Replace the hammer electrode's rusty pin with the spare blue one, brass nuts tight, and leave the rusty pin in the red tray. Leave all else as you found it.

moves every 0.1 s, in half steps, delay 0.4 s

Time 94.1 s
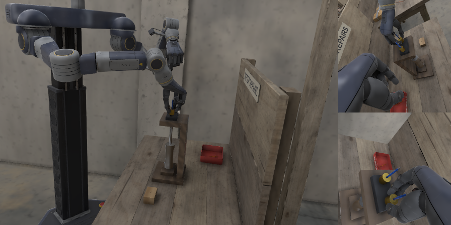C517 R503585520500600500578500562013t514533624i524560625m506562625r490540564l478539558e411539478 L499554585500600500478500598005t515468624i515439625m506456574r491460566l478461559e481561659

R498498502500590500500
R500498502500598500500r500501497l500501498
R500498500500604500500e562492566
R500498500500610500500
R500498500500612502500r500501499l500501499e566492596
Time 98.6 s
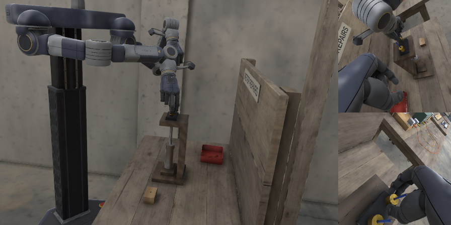C517 R504585521501600500516500401017t512531624i524562624m506563625r490541558l478540552e431531506 L499555585500600500478500598005t515468624i515439625m506456574r491460566l478461559e481561659

R494498502500396500500t500501499e442510434
R496498500500404500500e449502449
R498498500502410500500e458504463
R498498500502416500500
R496498500502422500500
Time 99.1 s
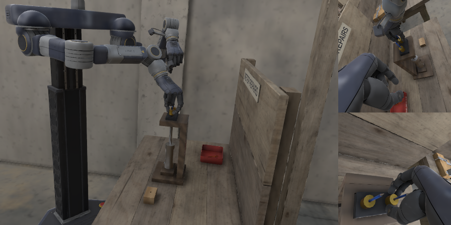C517 R503585521500600500585500447019t514529624i524563624m506563625r490541558l478540553e418532485 L499554585500600500478500598005t515468624i515439625m506456574r491460566l478461559e481561659

R496498498502422500500
R498500498500422500500t500500501
R498500500500420500500e524520527
R496498500500422498500t501502501i500498501m500496500r500499508l501499507
R496498500500426498500t501504500
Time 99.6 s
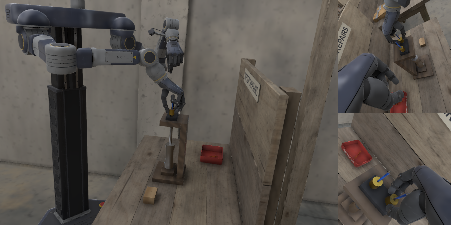C517 R503585521500600500596500528019t514530623i524563624m506564625r490541558l478540553e409535476 L499555585500600500478500598005t515468624i515439625m506456574r491460566l478461559e480561659

R496500500500444500500t501500500i500497501m500496500
R496500500500474500500t501503499i500500499m500499499
Rt501510497i499497498m500497498r500501498l500500499
Rt502517495i499495498m500495498r500500497l500500497
Rt501517495i499493498m499493497r500500497l501500497
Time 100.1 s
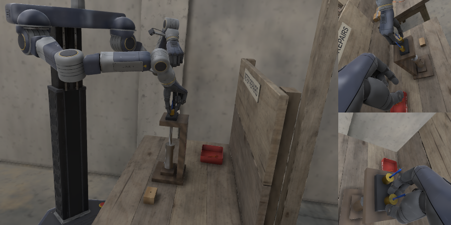C517 R503585520500600500554500584017t514530624i524562625m506561625r490540564l479539558e416540484 L499555585500600500478500598005t515468624i515439625m506456574r491460566l478461559e481561659

R496498502498516500500r500500497l501501497
R496498502498544500500i498492498r500500497e470502468
R496498502500564498500r500500497l500500498
R496498502500574498500r500500497l500500498e459490461
R498498502502578500500t502512497i499495498m500495498l500500498
